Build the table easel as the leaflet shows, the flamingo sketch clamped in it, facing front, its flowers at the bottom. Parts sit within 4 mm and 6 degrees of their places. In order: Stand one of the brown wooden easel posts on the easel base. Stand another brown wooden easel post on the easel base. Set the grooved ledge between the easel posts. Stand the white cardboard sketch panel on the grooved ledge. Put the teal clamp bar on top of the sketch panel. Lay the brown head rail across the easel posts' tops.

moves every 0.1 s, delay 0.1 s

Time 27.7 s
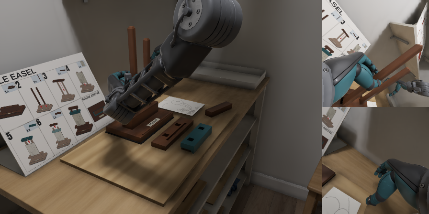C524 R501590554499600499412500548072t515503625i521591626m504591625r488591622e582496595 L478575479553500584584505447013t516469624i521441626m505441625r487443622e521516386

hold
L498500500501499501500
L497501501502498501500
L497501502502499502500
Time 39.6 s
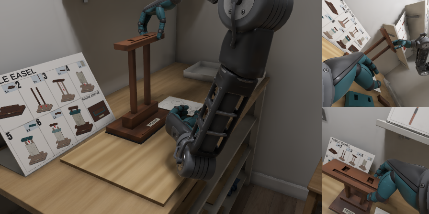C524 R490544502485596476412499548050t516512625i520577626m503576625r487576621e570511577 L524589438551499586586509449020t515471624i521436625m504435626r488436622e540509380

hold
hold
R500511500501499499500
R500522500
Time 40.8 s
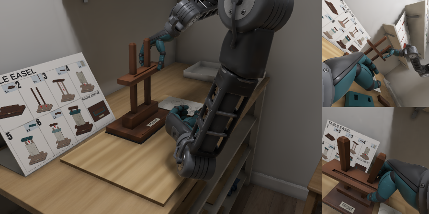C524 R490577502487596477412499547050t515512624i520577626m503576625r487576621e574515572 L524589438551499586586509449020t515471624i521436625m504435626r488436622e540509380

R501544500e500506487
R501540500e499507487
R501532500e498505489
R501524499e498504491
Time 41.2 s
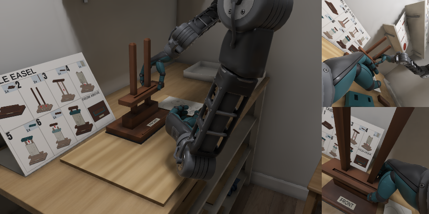C524 R490596502487596477412499548050t515512624i520577626m503576625r487576621e573517567 L524589438551499586586509449020t515471624i521436625m504435626r488436622e540509380

R501519500e499503493
R501516500e499503494
R501513500499499501500e499502496
R502511500
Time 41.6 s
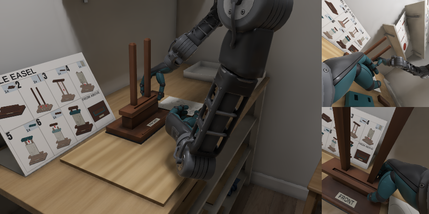C524 R490604502486596477412499548050t515512624i520577626m503576625r487576621e573519564 L524589438551499586586509449020t515471624i521436625m504435626r488436622e540509380

R502506500499500500500
R501503499t499535492i501481496m501487496r500496500
R501501499t499512499i500493499m501495499r500499500
Rt500499500i500501500m500501500r500501500
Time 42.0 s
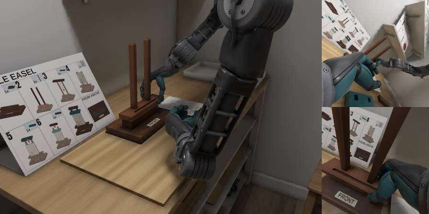C524 R490606502486596476412499548050t515512625i521577626m503576625r487577621e573519563 L524589438551499586586509449020t515471624i521436625m504435626r488436622e540509380

R501500499500499500500t500497500i499503500m500503500r500503500
Rt500496499i500505500m500505500r500505500
Rt500491499i500511500m500512500r500512500
Rt500495500r500508500
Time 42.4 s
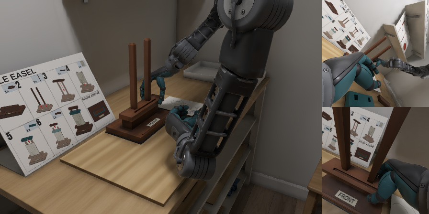C524 R490606502486596476412499547059t515508624i520582626m503582625r487581621e573519563 L524589438551499586586509449020t515471624i521436625m504435626r488436622e540509380

Rt500499500i501504499m500504500
R502493502t500502500i501499499 L501501505498501501500
R505480506t500502500m501498500 L503501514494501504500
R513473512500500499500t500512500i500490500m501490500r500489500 L506502525490502508500
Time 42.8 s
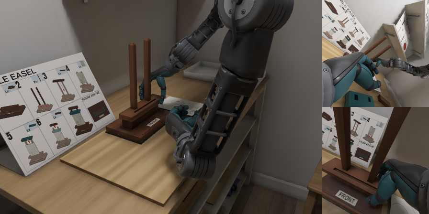C524 R490604502486596476412499547068t515505624i521588625m503588625r487588621e575518566 L524589439552502585585509448020t515471624i521436625m504435626r488436622e541508379

R526477518501501498500t500514500i500487500m500488500r500488500e519488526 L509503534486503511500
R526488528503502494500t500512500i500487500m500488500r500488500e515487525 L511504541483503514500
R509504541507503487500t500510500i500490500m500489500r500495500e497489518 L512504545480504516500
R491515551509504481500i500496500m500498500r500496500e480492511 L511504547479504517500
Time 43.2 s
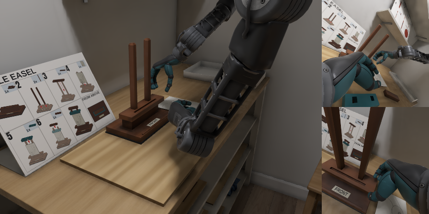C524 R500597512492598479413503549041t515519624i521574625m504575625r487575622e579513576 L529592455553529580580513442020t515471624i521436625m504435626r488436622e549503375

R484518554508505476500t499500500i500498500m500497500r500496500e470493507 L511504547479504518500
R486515551505505474500t500501500e467492505 L513504547479504518500
R488509544500503473500t501516496i500491498m500493498 L512505547478503517500
R491502532496502475500t500502500i500499500m500498500 L510504543480503516500e489508503
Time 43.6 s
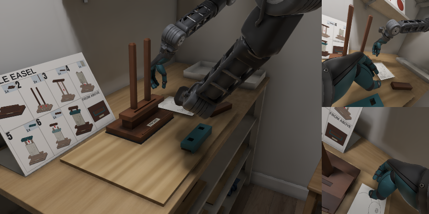C524 R495604535526596488422528556032t515523624i521570625m504570625r487570622e566509578 L533595475545565561573514433020t515471624i521436625m504435626r488436622e553501376

R494497519493500482500t501507499i500496500m500497500 L507502536485502513500e468514498
R496495509491500487500t499493502i500504501m500502501 L504501529489501510500e444520496
R496495507491500488500 L505503523489501509500
R495493505489499487500 L507505527486502511500
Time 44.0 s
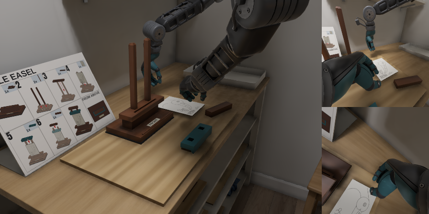C524 R494602543550584478433554551025t515528624i521568625m504568625r487570622e559507579 L536596489532584544568512428020t515471624i521435625m504435626r488436622e534509377

R496490502484498486500t500498500 L513507538482504514500
R498498500483498487500 L515509547479505515500
R502516496486499491500 L516511549479504515500
R505527494492500495500 L514516542482503514500e513519564
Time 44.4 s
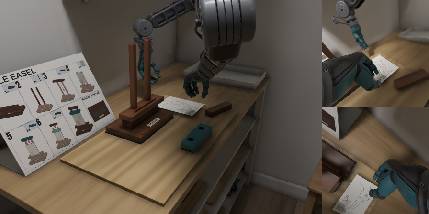C524 R493601543565566463444575535030t515524624i521570625m504569625r487570622e552507575 L541600506514597519562506422020t515471624i521435625m504435626r488436622e533520398

R507527496 L511523532486503511500e508512557
R504519498500500500500 L504526520491502507500
R503511498 L503525508
L500519501
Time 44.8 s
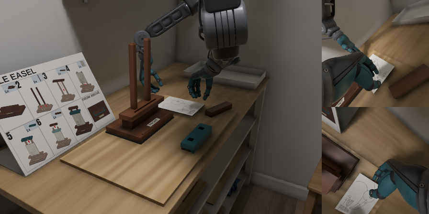C524 R496610541568562460447579531030t515524624i521570625m504569625r487570622e550509569 L544610517499600501559501419020t515471624i521435625m504435626r488436622e536524417

R499501500 L499510499
L500503501
L500501500
hold
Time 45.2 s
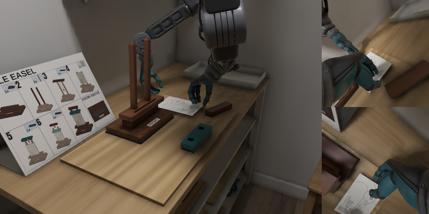C524 R496611541567562460446578532030t515524624i521570625m504569625r487570622e550509569 L544614518500600501559501419020t515471624i521435625m504435626r488436622e535524418

hold
hold
L500510502
L499519503
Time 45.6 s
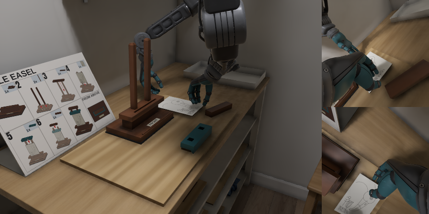C524 R495611541567562460446578532030t515524624i521570625m504569625r487570622e550509569 L544615517500600501559501419020t515471624i521435625m504435626r488436622e536524419

L498518503
L499513501
L500510500
L500507500
